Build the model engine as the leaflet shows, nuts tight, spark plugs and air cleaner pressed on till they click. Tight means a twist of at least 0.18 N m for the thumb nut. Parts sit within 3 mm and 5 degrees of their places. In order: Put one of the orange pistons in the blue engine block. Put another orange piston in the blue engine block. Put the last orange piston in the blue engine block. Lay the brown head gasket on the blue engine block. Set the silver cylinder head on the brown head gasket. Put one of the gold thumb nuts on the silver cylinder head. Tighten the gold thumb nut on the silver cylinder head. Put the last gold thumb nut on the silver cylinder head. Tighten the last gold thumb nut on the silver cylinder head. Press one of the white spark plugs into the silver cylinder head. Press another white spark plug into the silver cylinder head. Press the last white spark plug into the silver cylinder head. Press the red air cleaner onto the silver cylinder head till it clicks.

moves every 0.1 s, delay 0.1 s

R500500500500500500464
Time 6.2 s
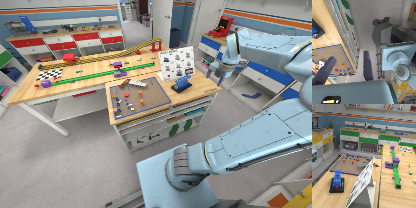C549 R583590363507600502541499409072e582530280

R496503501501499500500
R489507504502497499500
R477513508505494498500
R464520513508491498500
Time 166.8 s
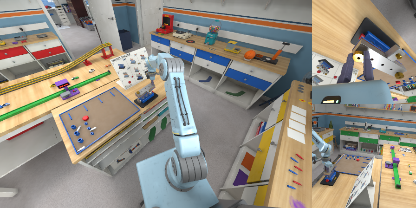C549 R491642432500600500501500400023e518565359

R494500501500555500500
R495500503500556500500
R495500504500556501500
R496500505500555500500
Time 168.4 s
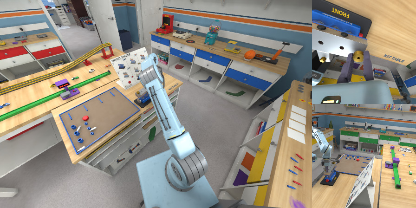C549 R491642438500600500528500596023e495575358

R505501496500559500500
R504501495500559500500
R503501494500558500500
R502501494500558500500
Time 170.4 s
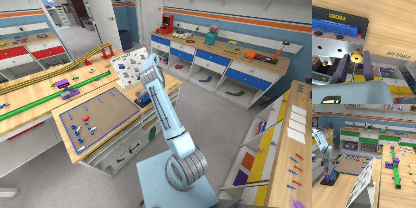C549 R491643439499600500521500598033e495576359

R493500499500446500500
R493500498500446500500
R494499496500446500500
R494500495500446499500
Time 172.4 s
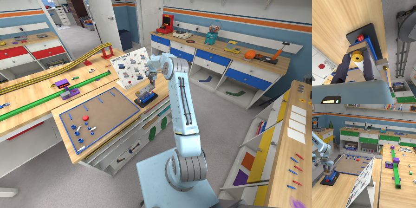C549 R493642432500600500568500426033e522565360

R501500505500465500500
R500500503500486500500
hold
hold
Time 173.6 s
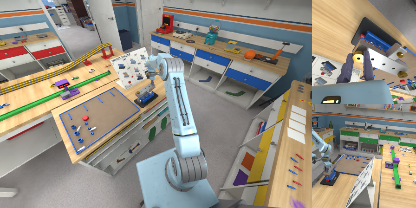C549 R491643432500600500494500400024e517565359

R495501502500555500500
R495501503500555500500
R496501504500556500500
R497501505500556500500
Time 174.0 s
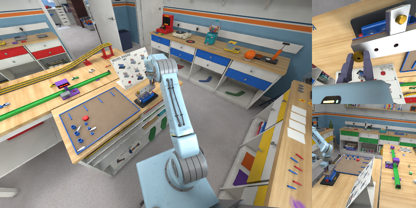C549 R489643433500600500422500438024e511566358

R498501506500556500500
R499501506500556500500
R500501506500555500500
R502501506500556500500
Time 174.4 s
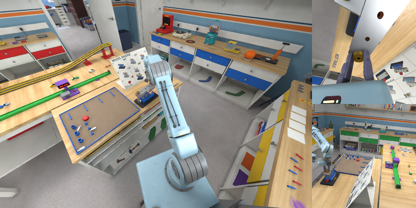C549 R488643435500600500402500518024e504569358

R503501505500557500500e485509500
R504501505500558500500
R505501504500558500500
R506501502500558500500
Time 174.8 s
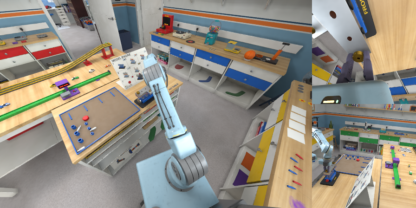C549 R489643437499600500451500587024e498573359

R506501501500558500500
R506501500500558500500
R506501498500558500500
R506501497500558500500
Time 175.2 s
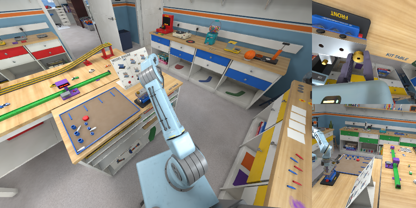C549 R491643438499600500536500593024e494576358

R505501496500558500500
R504501495500558500500
R503501494500558500500
R501501493500559500500
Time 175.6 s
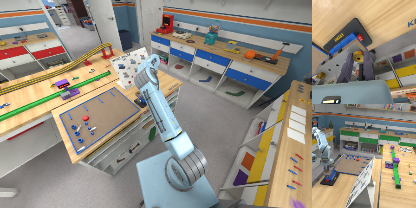C549 R494643436499600501595500531024e488578356

R500501493500556500510
R500501495500537500509
R499501498500515500500
hold
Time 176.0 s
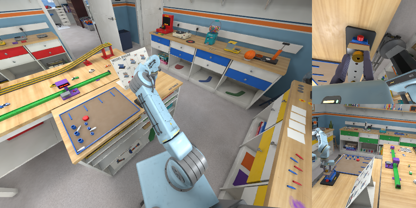C549 R494643434500600501594501466033e482581354

hold
hold
hold
R501500503500476500500
R503500505500453500500
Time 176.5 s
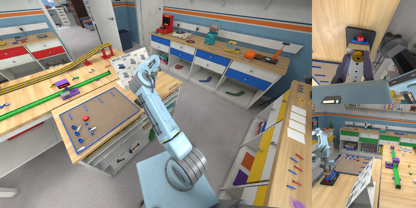C549 R494643434500600501594500465033e482581354

R502500507500445500500
R500500507500445500500
R497500507500445500500
R496500506500446500500
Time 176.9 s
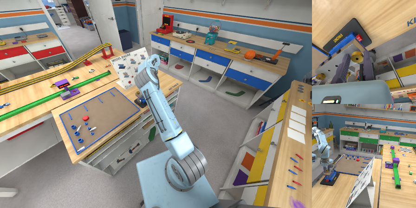C549 R494643437500600501587500549033e489577356

R494500505500445500500
R494499504500447500500
R493499503500445500500
R493500501500446499500
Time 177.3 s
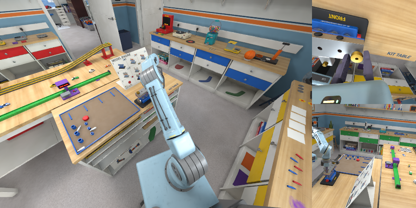C549 R492643439499600501532499595033e495576359

R493500499500446499500
R493500498500446500500
R494500497499447500500
R495500495500446500500
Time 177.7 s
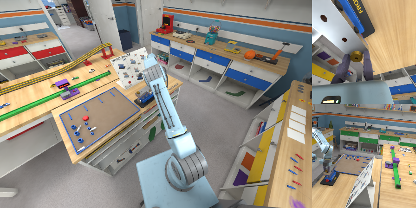C549 R489643438499600501444499583033e499574359

R496500494500446500500e505492497
R497500493500445500500
R497501493500445499500
R500500493500446500500
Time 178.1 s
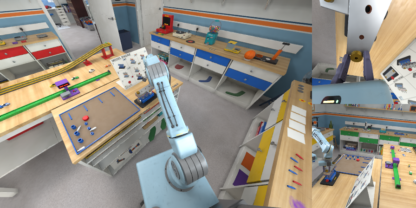C549 R487643436499600500401499515033e502571359

R502499493500446500500
R503500493500446500500
R504500494500445500500
R505500495500446500500
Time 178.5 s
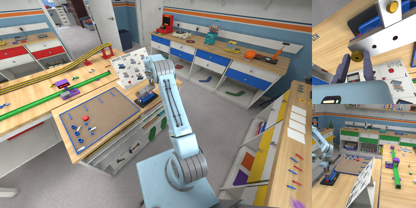C549 R487643433499600500416500445033e508567358

R506500496501447500500
R507500497501447500500
R508499499500446500500
R507500501500446500500
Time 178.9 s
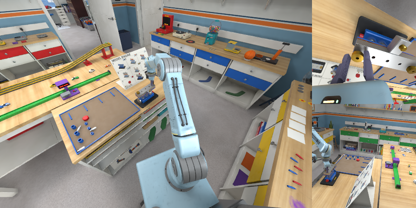C549 R490643431499600501494501400033e515564358

R507500502500447500500
R507500503500448500500
R505500505500448500500
R502501506500451500486
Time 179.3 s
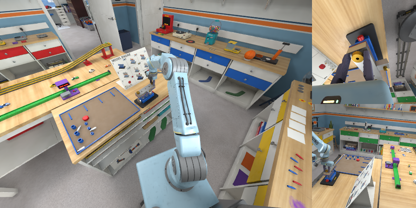C549 R493643432499600500567501426033e522565360

R501501505500465500500
R500500502
R499500500500498500500
hold
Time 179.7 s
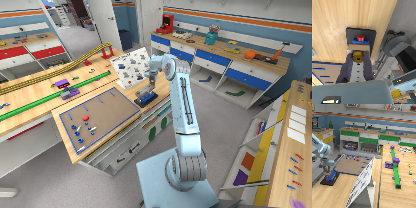C549 R494643434500600500591501458025e525568362

hold
R500500500500500500490
R500500500500501500500
R499500498500515500500
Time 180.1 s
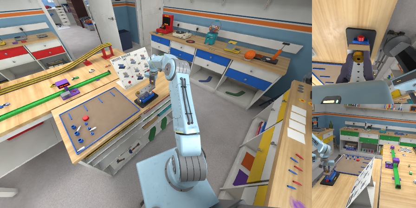C549 R494643434499600500591501458025e525568362

R498500497500536500500
R497500496500548500500
R496500497500552500500
R495500497500553500500
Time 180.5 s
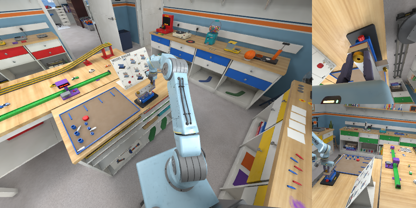C549 R493643432500600500556500417024e522566361

R495500499500554500500
R495500500500554500500
R494500501500555500500
R494500502500555500500
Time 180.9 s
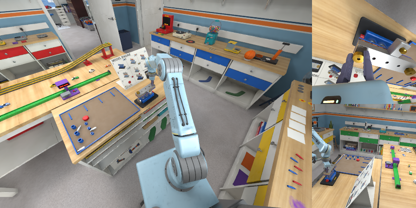C549 R491643432499600500479500402024e516565359

R495500504500556500500
R496500505500555500500
R497500506500555500500
R498500506500556500500
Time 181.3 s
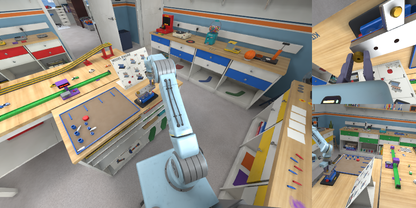C549 R488643433499600501413500451024e509566358

R499500507500555500500
R500500507500556500500
R502500507500556500500
R503500506500557500500
